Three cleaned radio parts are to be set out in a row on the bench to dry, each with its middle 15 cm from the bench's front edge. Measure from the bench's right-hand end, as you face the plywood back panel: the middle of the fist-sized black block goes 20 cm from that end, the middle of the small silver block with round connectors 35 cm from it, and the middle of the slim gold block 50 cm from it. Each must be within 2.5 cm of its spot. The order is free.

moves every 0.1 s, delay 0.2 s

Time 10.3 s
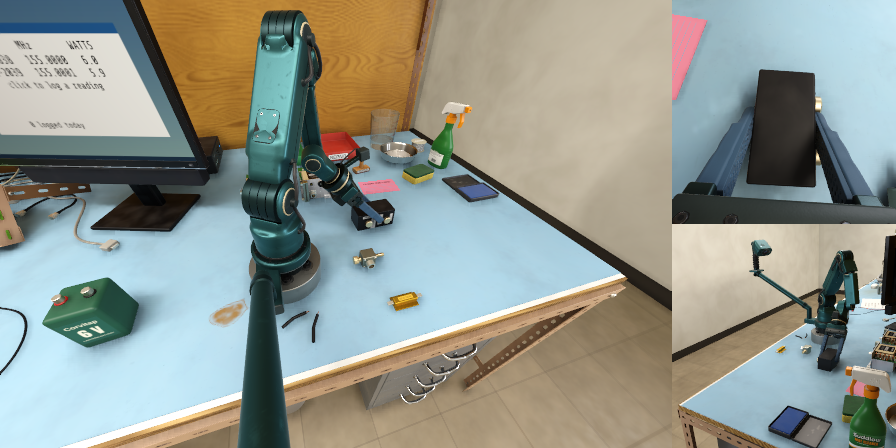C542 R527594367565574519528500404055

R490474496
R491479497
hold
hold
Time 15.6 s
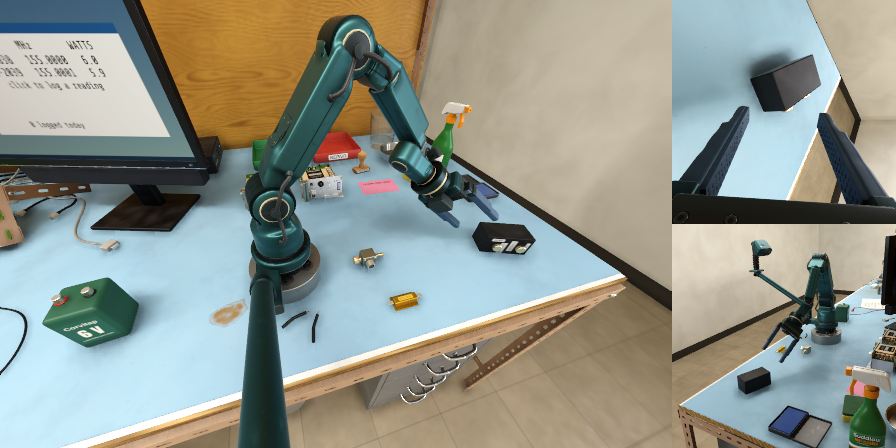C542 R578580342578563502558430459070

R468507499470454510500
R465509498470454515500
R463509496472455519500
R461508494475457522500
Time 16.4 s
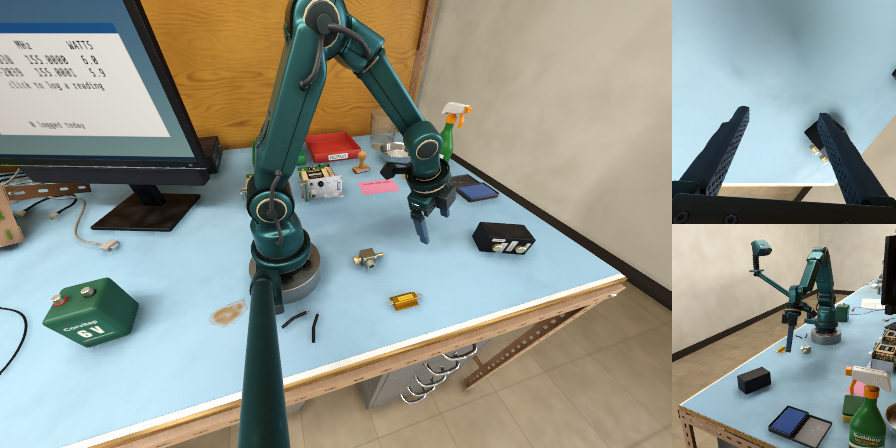C542 R555584340536591520562461568070

R451504489492458534500
R450504485494457536500
R452503483494457537500
R455502481493457537500
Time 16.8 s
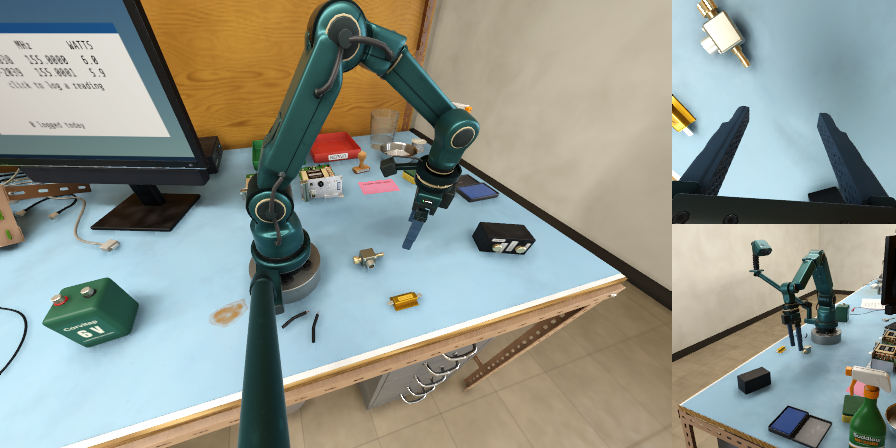C542 R538586336486598513525491596070

R462503481493462532500
R471506484495470525500
R481506489497481516500
R490505494498490508500
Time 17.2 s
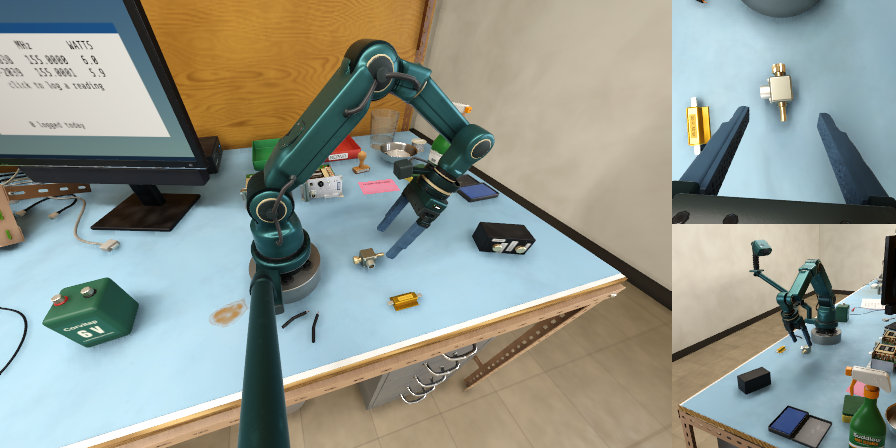C542 R525588330450586491482500598070

hold
hold
hold
R496507499
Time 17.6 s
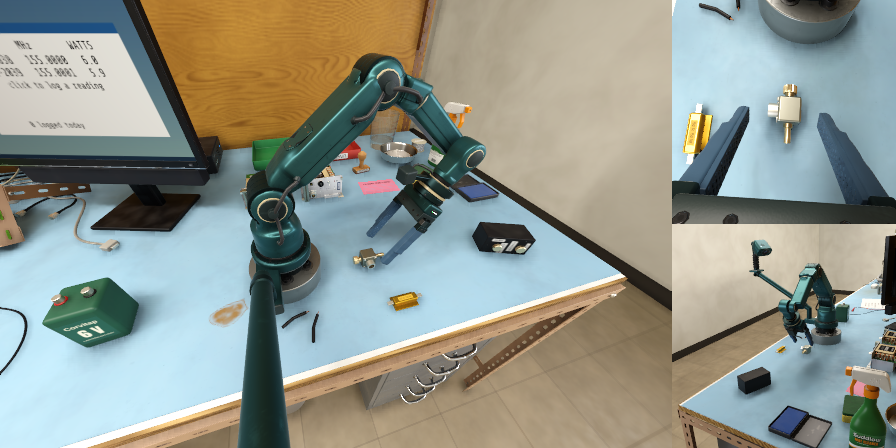C542 R522589329445582485473500596070

R493515497
R490521496
R491523496
R493519497
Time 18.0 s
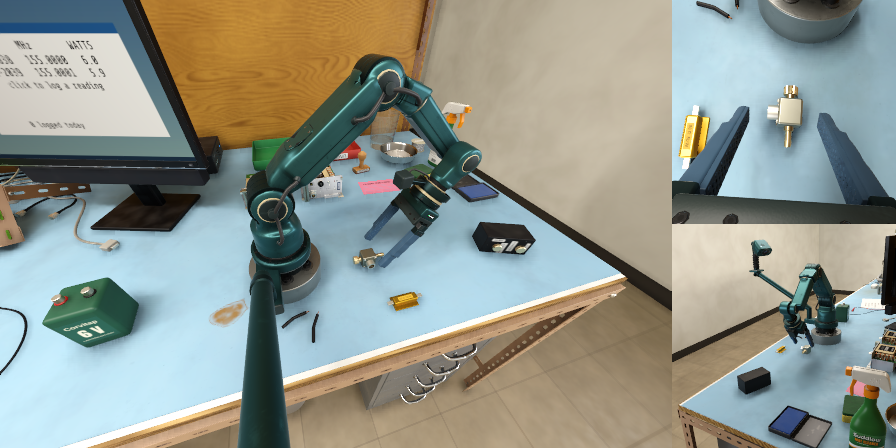C542 R520593328445582485473500596070

R495514499
R497508499
hold
R500501500
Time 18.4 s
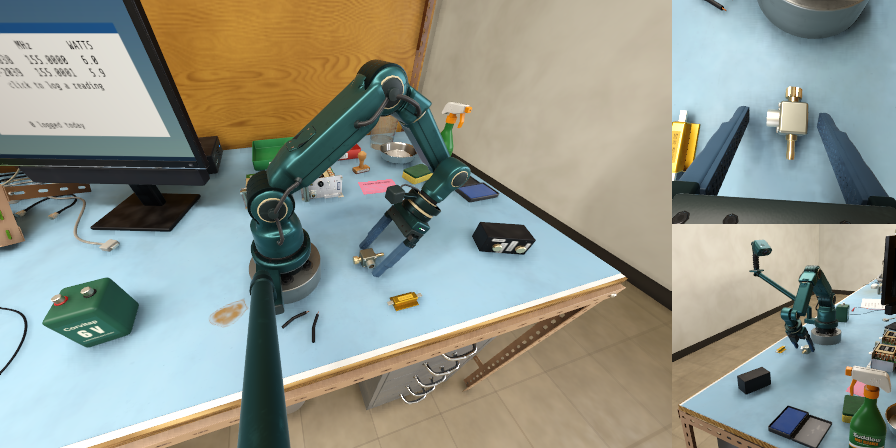C542 R518598327445582485474500596070

R500500500500500500460
R500500500500500500460
R500500500500500500460
R500500500500500500461
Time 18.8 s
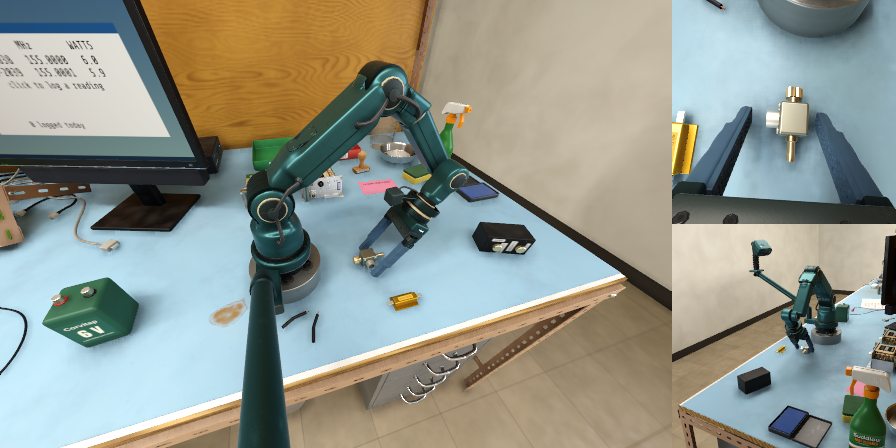C542 R518598327445582485474500596049

R500499500
R502494501
R504487501
R507480502
R508478502
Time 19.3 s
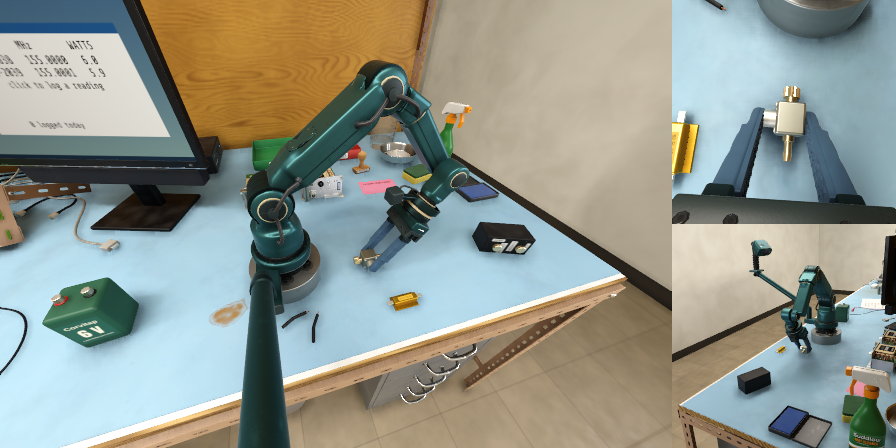C542 R518597327445582485474500596039

R506483502
R503490501
hold
hold
